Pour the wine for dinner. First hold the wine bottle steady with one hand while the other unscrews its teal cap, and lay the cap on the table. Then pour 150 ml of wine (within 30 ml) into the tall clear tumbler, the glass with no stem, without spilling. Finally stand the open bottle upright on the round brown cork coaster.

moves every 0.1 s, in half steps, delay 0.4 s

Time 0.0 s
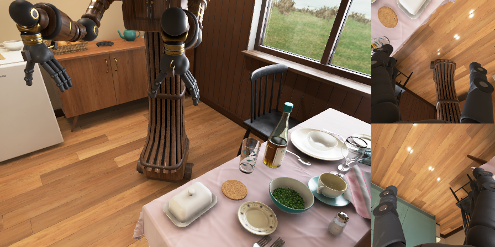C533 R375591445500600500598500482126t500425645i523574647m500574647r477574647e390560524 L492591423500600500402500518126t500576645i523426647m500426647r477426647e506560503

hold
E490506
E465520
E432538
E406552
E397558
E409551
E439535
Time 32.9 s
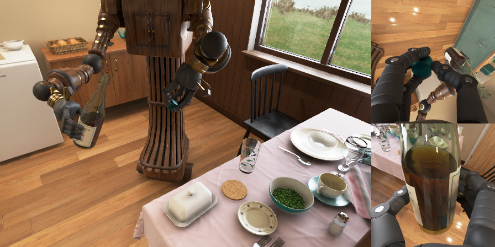C533 R417620420580532449453481414071t500455644i523545647m500544647r477544646e388605534 L492600419443582494434449445025t500505640i523486648m500462647r477491647e529590500

R530488536496510475500 L589568559495518485500
R528488535498510476500 L591566560497520484500
R527490533497508478500 L594562558497520484500
R524488529497508480500 L595560557498520482500
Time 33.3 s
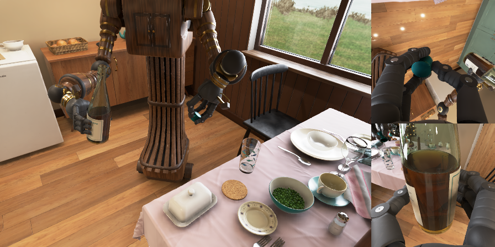C533 R423619426580518443444489418071t500455644i523545647m500544647r477544646e391614542 L510615429447584495425450456025t500505640i523486648m500462647r477491647e542599509

R518490521499506485500 L596558557498522480500
R512492513499502491500 L600556554499524478500
R506494508 L604552547500524477500
L607552540500524477500
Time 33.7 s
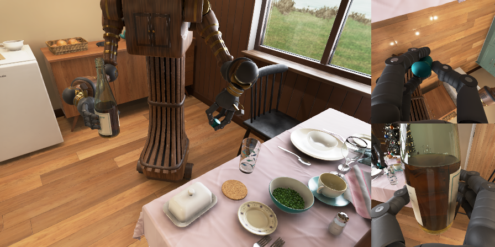C533 R428618433577503437437498422071t500456644i523545647m500544647r477544646e397622553 L531630441457590500414459470025t500505640i523486648m500462647r477491647e557605521

L608552531497524478500
L610552524495524479500
L612554512493524478500
L609558504493524478500
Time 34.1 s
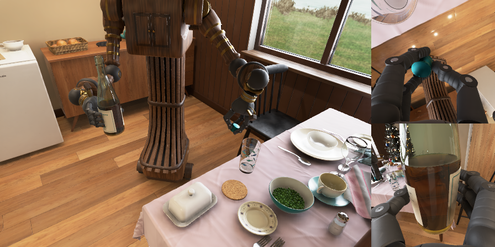C533 R431617435576498435435501424071t500456644i523545647m500544647r477544646e401625557 L557644453475597506404476489025t500505640i523486648m500462647r477491647e572604534

L596564498491522482500
L581566492491518484500
L551560494491512488500
L520550497
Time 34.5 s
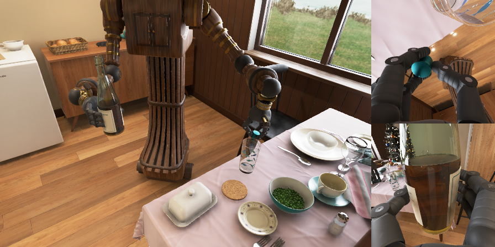C533 R431617435576498435435501424071t500456644i523545647m500544647r477544646e400625557 L582657456492600505401491508025t500505640i523486648m500462647r477491647e578602539

L504540499
L500530500
L499522502
L499512502
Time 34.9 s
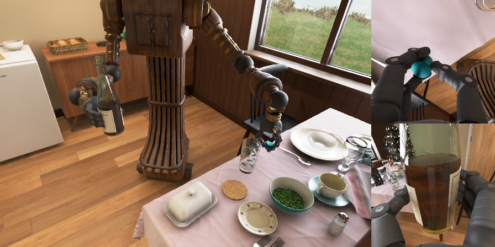C533 R431617435576498435435501424071t500456644i523545647m500544647r477544646e400625557 L595671455499600501402499518025t500505640i523486648m500462647r477491647e576604538

L499504502498502499500
hold
hold
hold
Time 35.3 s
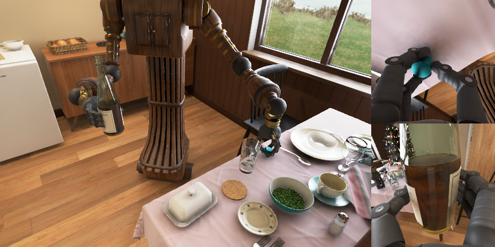C533 R431617435576498435435501424071t500456644i523545647m500544647r477544646e400625557 L595676455500600500402500518025t500505640i523486648m500462647r477491647e574605537

hold
hold
L500498500
L501500498
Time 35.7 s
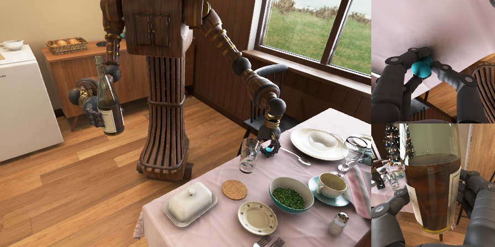C533 R431617435576498435435501424071t500456644i523545647m500544647r477544646e400625557 L595677454500600500402500519025t500505640i523486648m500462647r477491647e574605537

hold
hold
hold
Li500489500r500491500
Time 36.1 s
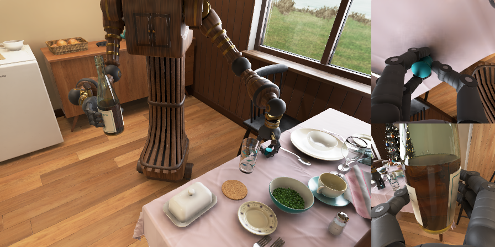C533 R431617435576498435435501424071t500456644i523545647m500544647r477544646e400625557 L595677454500600500402500519025t500505640i523486648m500462647r477491647e574605537

Li500488501r500490500
Li500488500r500491499
Lt500482490i500486501m500536490r500490500
Li500485500r500487501
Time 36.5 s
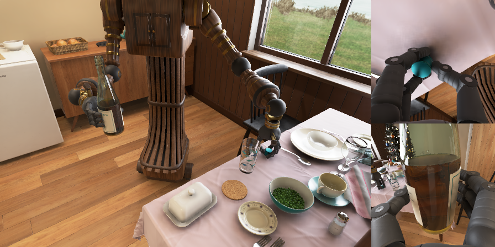C533 R431617435576498435435501424071t500456644i523545647m500544647r477544646e400625557 L595677454500600500402500519025t500505640i523485648m500462648r477490647e574605536

Li500485500m500538489r500483503
Li500484499r500481503
hold
Li500497500r500484500
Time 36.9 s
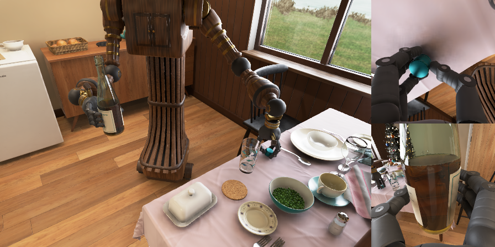C533 R431617435576498435435501424071t500456644i523545647m500544647r477544646e400625557 L595677454500600500402500519025t500502639i523469648m500459648r477483646e574605537

Li500502500r500484500
Lr500485499
Lr500486498
Lt500487493m500525496r500493498
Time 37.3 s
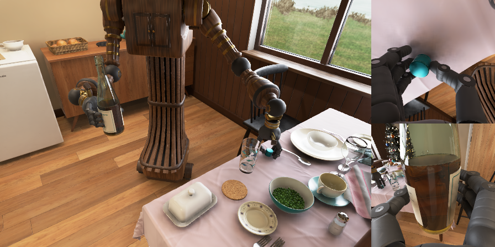C533 R431617435576498435435501424071t500456644i523545647m500544647r477544646e400625557 L595677454500600500402500519025t500502640i523455648m500460648r477465648e574605537

Lt500496498i500499500m500510499r500503500
Lt500501500m500499500r500507501
Lt500502500i500497500m500498500r500505502
Lt500503500i500495500m500498500r500500501
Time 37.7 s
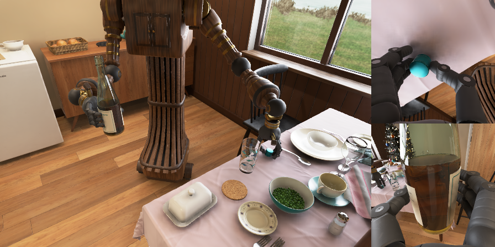C533 R431617435576498435435501424071t500456644i523545647m500544647r477544646e400625557 L595677454500600500402500519025t500502640i523457648m500459648r477449647e574605537

Lt500504500i500494500m500497500r500497501
Lt500527503i500487499m500488499r500487499
Lt500539505i500481499m500481499r500476498
Lt500546504i500478499m500476498r500474497
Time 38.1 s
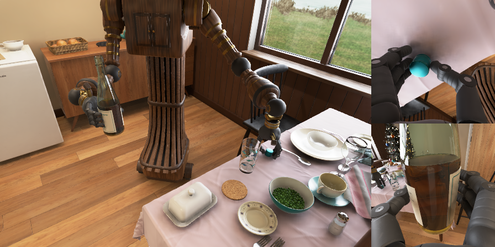C533 R431617435576498435435501424071t500456644i523545647m500544647r477544646e400625557 L595677454500600500402500519031t500505640i523455648m500456648r477453648e574605537

Lt500545502m500480499r500484499
Lt500533500i500491499r500495499
Lt500519499
Lt500510498r500501500
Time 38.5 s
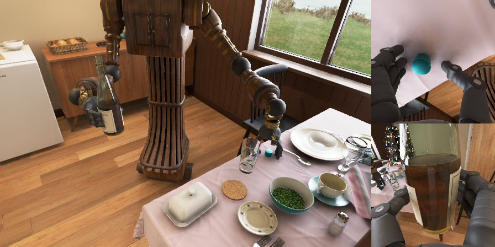C533 R431617435576498435435501424071t500456644i523545647m500544647r477544646e400625557 L595677454500600500402500519081t500537645i523435647m500438648r477431647e574605537

Lt500504499m500501500
Lt500503499m500503500
Li500501500m500505499
Li500503501m500505500r500502501
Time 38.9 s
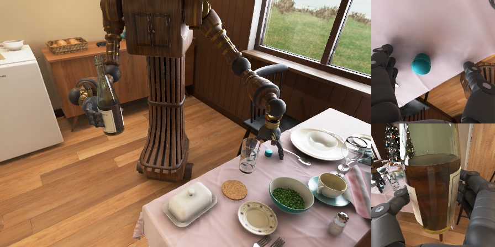C533 R431617435576498435435501424071t500456644i523545647m500544646r477544646e400625557 L595677454500600500402500519123t500567646i523426646m500426647r477426646e574605537

Li500505500r500504500
L501496503i500505500r500506500
L501490503
L499480502
L499462504
L494446506499500502500
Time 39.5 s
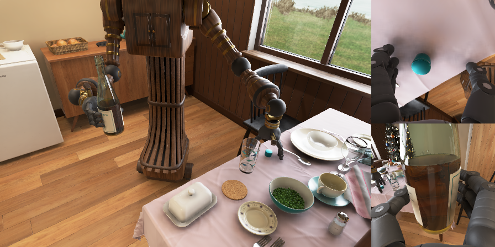C533 R431617435576498435435501424071t500456644i523545647m500544647r477544646e400625557 L595677454500600500402500519120t500570645i523430647m500432647r477429647e574605537

L469438515495504509500
L438436527492510516500
L408448533490516522500
L389460533488520528500
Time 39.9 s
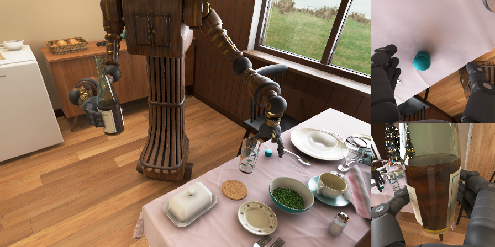C533 R431617435576498435435501424071t500456644i523545647m500544647r477544646e400625557 L594671454500600500402500519120t500570645i523432647m500432647r477432647e577603539

R499494502500502500500 L378466527488524530500
L376468520485524531500
L376470509482524532500
L377468501480524533500
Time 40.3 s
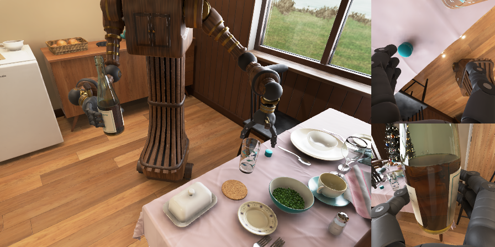C533 R431617435576498435435501424071t500456644i523545647m500544647r477544646e400625557 L578659459487599494404490528120t500570645i523432647m500432647r477432647e586600550

L378464491475522534500
L379462483471522534500
L381460477467520533500
L385458472467520533500
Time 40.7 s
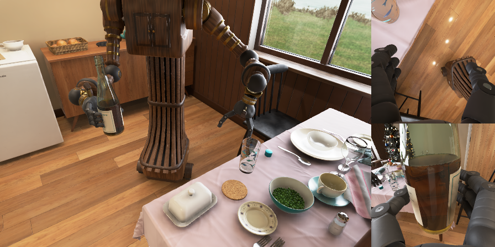C533 R431617435576498435435501424071t500456644i523545647m500544647r477544646e401625558 L554653462467594487414476544120t500570645i523432647m500432647r477432647e587601555

L387454471465518532500
L388454469463516532500
L387452471463516532500
L387450473463516532500
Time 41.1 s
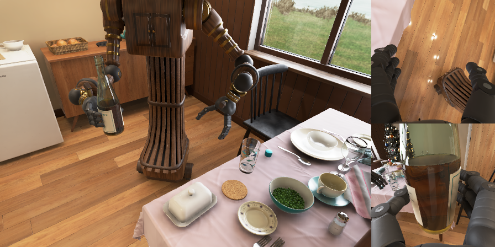C533 R431617435576498435435501424071t500456644i523545647m500544647r477544646e401625558 L523644458440576475432468566120t500570645i523432647m500432647r477432647e577611554

L388448475463514532500
L387448477464512530500
L388448480464510530500
L389448484466508530500
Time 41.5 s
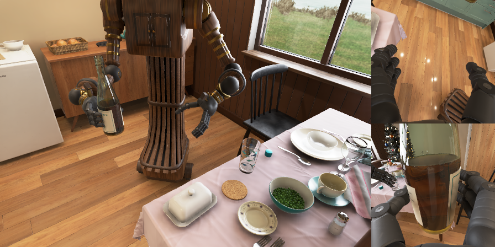C533 R431617435576498435435501424071t500456644i523545647m500544647r477544646e401625558 L497633450421551467449474582120t500570645i523432647m500432647r477432647e560622551

L395450486469508527500
L405454488473506522500
L431468493479502516500
L458482498488502509500
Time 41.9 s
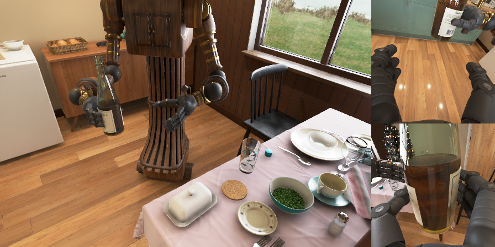C533 R431617435576498435435501424071t500456644i523545647m500544647r477544646e401625558 L475623445410526465461486591120t500570645i523432647m500432647r477432647e543627548

L483490500494502504500
hold
hold
L501498503
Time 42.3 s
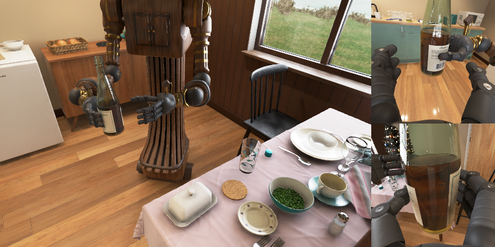C533 R430617435576498435435501424071t500456644i523545647m500544647r477544646e401625558 L453613442406502466466499594120t500570645i523432647m500432647r477432647e522629544

L499498502t500496500i500504500m500504500r500504500
Ri500482497r500480498 L492496499t500495500i500505500r500505500
L482494496i500505500m500504500r500505500
L465492490t500497500i500505500m500504500r500505500
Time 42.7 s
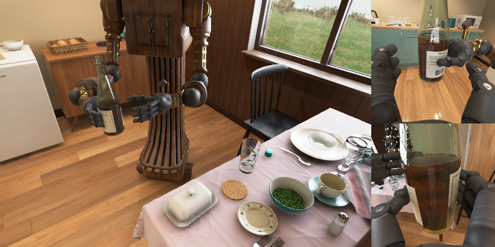C533 R431617435576498435435501424071t500456644i523545647m500544647r477544646e401625558 L452612442406500467467500594120t500570645i523432647m500432647r477432647e522629544

L452490487499500497500t500498500i500505500m500504500r500505500
L448490486t500498500i500505500m500504500r500505500
L450494485t500497500i500505500m500504500r500505500
L456494487t500496500i500505500m500504500r500505500
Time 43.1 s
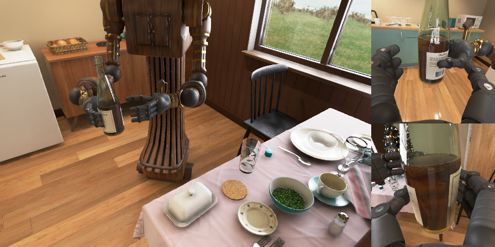C533 R431617435576498435435501424071t500456644i523545646m500544646r477544647e401625558 L450612441406500467467500594111t500565645i523437647m500436647r477437647e520629543

L462496489t500496500i500505500m500504500r500505500
L473498493t500496500i500505500m500504500r500505500
L482498496t500496500i500505500m500504500r500505500
Lt500496500i500505500m500504500r500505500
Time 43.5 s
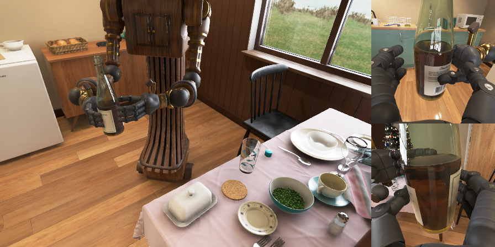C533 R430617435576498435435501424071t500456644i523545646m500544646r477544647e401625558 L437611437406501467467501594103t500562645i523444647m500442647r477444647e508625538

L499496504t500496500i500505500m500505500r500505500
Lt500496500i500505500m500505500r500505500
Lt500495500i500505500m500505500r500505500
Lt500495500i500505500m500505500r500505500
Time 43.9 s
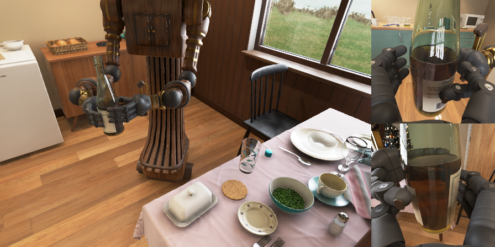C533 R430617435576498435435501424071t500456644i523545646m500544646r477544647e401625558 L432611434406501467467501594094t500558645i523449647m500446647r477449647e504624537

Lt500495500i500505500m500505500r500505500
Lt500495500i500500501m500505500r500501500
Lt500495500i500499500m500505500r500499500
Lt500495500m500505500r500499500
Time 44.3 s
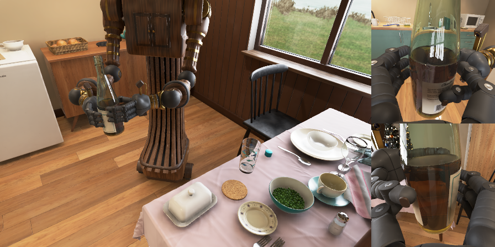C533 R431617435576498435435501424071t500456644i523545646m500544646r477544647e401625558 L432610435406501467467501594084t500553645i523455647m500452647r477455647e504624537

Lt500495500i500503500m500503500r500504500
Lt500481498i500510499m500510499r500511499
Lt500468494i500517498m500517498r500518498
Lt500464492i500519498m500520497r500519498
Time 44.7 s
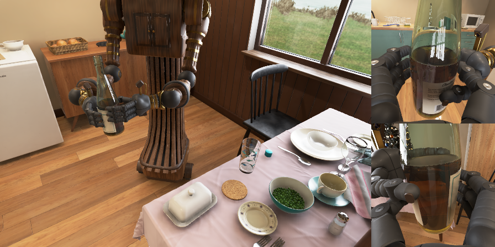C533 R430617435576498435435501424071t500456644i523545646m500544646r477544647e401625558 L432610435406501467467501594076t500549645i523455647m500456647r477456647e504624537

Lt500463491i500520497m500522497r500521497
Li500521497m500523497r500522497
hold
hold
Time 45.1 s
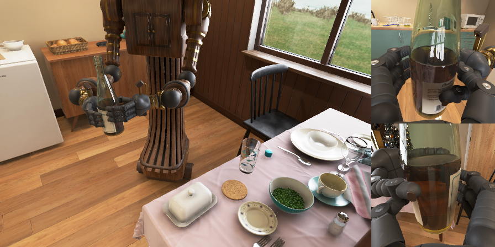C533 R431617435576498435435501424071t500456644i523545646m500544646r477544647e401625558 L432610435406501467467501594072t500547645i523457647m500457646r477457646e504624537

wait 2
R501496503t500519498i500491500m500490500r500490500
Rt500501500i500500501m500500501r500500501
Rt500498500i500501500m500501500r500501500
Rt500497500i500502500m500502500r500502500
Rt500497500i500503500m500503500r500503500
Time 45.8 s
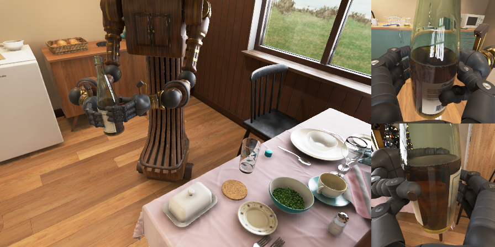C533 R431617435576498435435501424071t500456644i523545646m500544646r477544647e401625558 L432610435406501467467501594071t500546645i523457646m500457646r477457646e504624537

Rt500492500i500507500m500508500r500508500
Rt500483500i500515500m500515500r500515500
Rt500483500m500514500r500514500
Rt500488500i500509500
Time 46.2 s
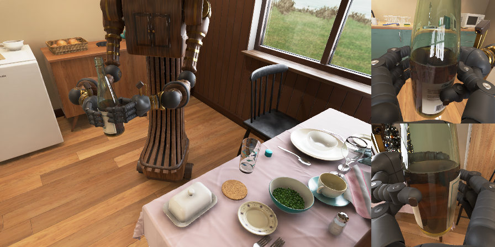C533 R431617435576498435435501424077t500452644i523548646m500547647r477547647e401625557 L432611435406501467467501594071t500546645i523457646m500457646r477457646e504624537

Rt500495500r500504499
hold
hold
hold
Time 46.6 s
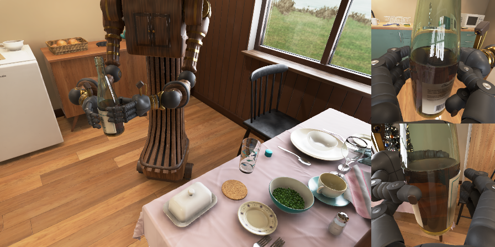C533 R431617435576498435435501424106t500438645i523561647m500561647r477561647e401625557 L432611435406501467467501594071t500546645i523457646m500457646r477457646e504624537

hold
hold
hold
hold
hold
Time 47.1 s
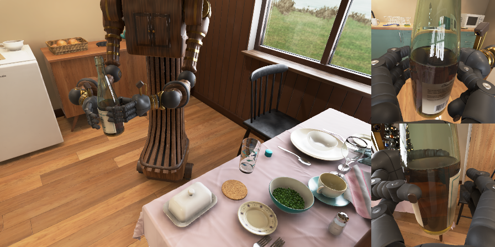C533 R431617435576498435435501424111t500435645i523563647m500563647r477563646e401625558 L432611435406501467467501594071t500546645i523457646m500457646r477457646e504624537

R496498505
R490498511
R478498522
R464498536
R452500545
R447498549
R446498551 L503494503498498499500
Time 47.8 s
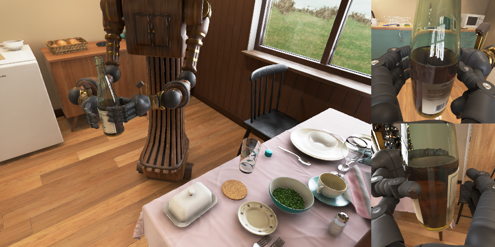C533 R428617437576498435435501424111t500435645i523563647m500563647r477563646e399626559 L432611435406501467467501594071t500546645i523457646m500457646r477457646e504624537

R449500548 L512494502
R460500537 L525494502496496499500
R474498525 L537494503493492495500
R486498514 L555498500492488493500
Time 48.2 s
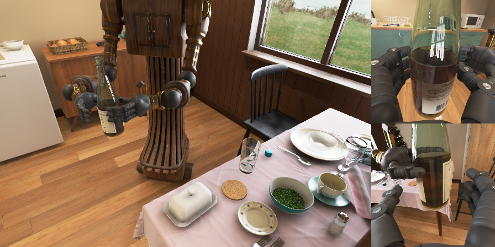C533 R416618447576498435435501424111t500435645i523563647m500563647r477563646e389629569 L432611435406501466466502594071t500546645i523457646m500457646r477457646e504624537

L570498499491486490500
L584496498488484487500
L597496496484480486500
L606496495484478484500
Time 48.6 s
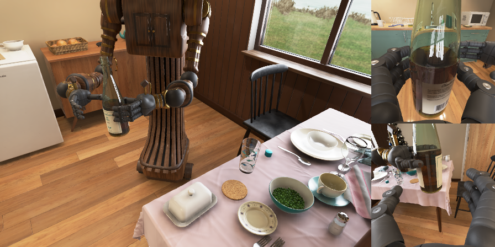C533 R410618453576498435435501424111t500435645i523563647m500563647r477563646e383629574 L440611434408503461461507592071t500546645i523457646m500457646r477457646e510627540

L608496494485478482500
L608494494483478481500
R501498504 L608494494484478479500
L609494492484478479500
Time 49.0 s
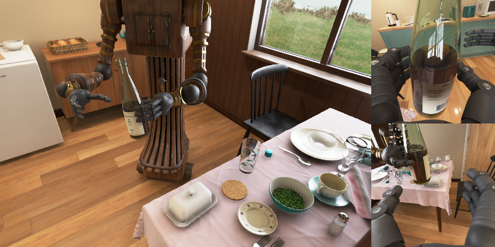C533 R410618453576498435435501424111t500435645i523563647m500563647r477563646e383629574 L461612433415508448450521584071t500546645i523458646m500457646r477458646e526629545

L611494492484478479500
L610494494484478479500
L608492494484478479500
L609494492485478478500i500518498m500521497r500520497
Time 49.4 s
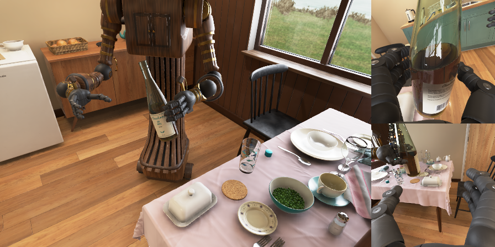C533 R410618453576498435435501424111t500435645i523563647m500563647r477563646e383629574 L486612430427513433442539571071t500547645i523458646m500458647r477458646e546627550

L609496492485478478500
L611496492484478479500
L610498494484478479500
L610500494486478478500
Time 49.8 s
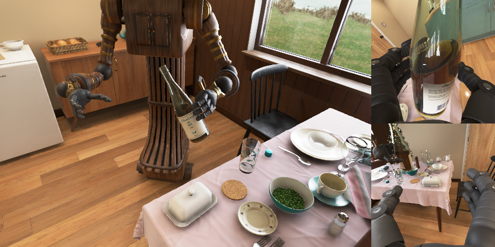C533 R410618453576498435435501424111t500435645i523563647m500563647r477563646e383629574 L510612428441515421439556556071t500547645i523458646m500458647r477459647e567619556

L609502496486478478500
L611506497486480480500
L611510499486480480500
L608512500485480482500
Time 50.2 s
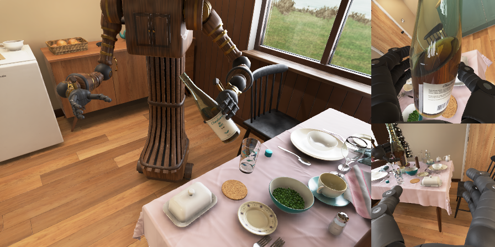C533 R410618453576498435435501424111t500435645i523563647m500563647r477563646e383629574 L535612426457514411441570540071t500547644i523459646m500459647r477459647e583607561

L603514502487482483500
L604518507489480483500
L605522509489480483500
L605526514491480484500
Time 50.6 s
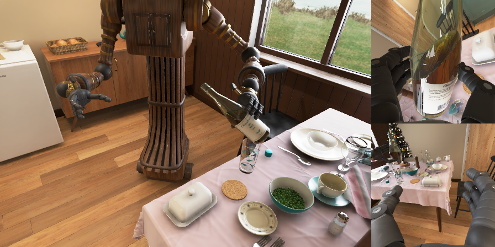C533 R410618453576498435435501424111t500435645i523563647m500563647r477563646e383629574 L556614426470510405446580525071t500548644i523459646m500459647r477459646e591599564

L604530518491480484500
L603534521493480485500
L599540526495480485500t500461492m500519497r500518497
L591544530495478485500
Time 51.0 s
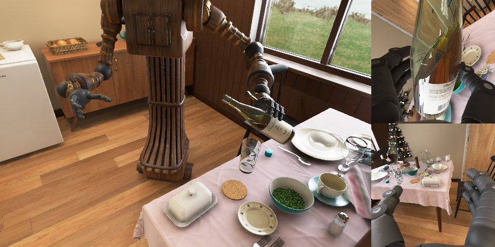C533 R410618453576498435435501424111t500435645i523563647m500563647r477563646e383629574 L582621427487504401455589510071t500548644i523459646m500459647r477460646e596592567

L586552532498478489500
L574556530499480491500
L553554523500484494500
L531550515499488496500
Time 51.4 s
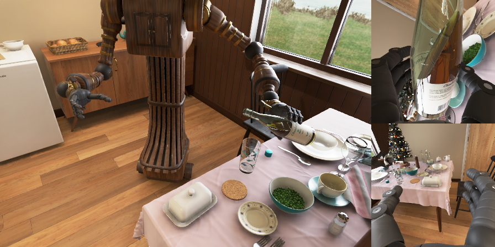C533 R410618453576498435435501424111t500435645i523563647m500563647r477563646e383629574 L602629432500501400463593501071t500548644i523459646m500459646r477460646e596593569

L510536508
L501524503
L500514500
L499510502
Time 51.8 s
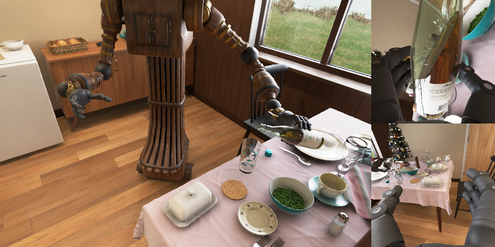C533 R410618453576498435435501424111t500435645i523563647m500563647r477563646e383629574 L617642438513500401469595496071t500548644i523460646m500460646r477460646e591600569

L497504501
L497500501
hold
hold
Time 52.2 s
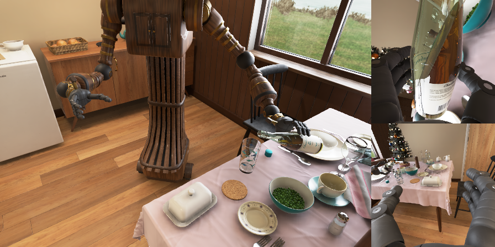C533 R410618453576498435435501424111t500435645i523563647m500563647r477563646e383629574 L618649438515500401469595495071t500548644i523460646m500460646r477460646e585606566

L499492502
hold
hold
hold
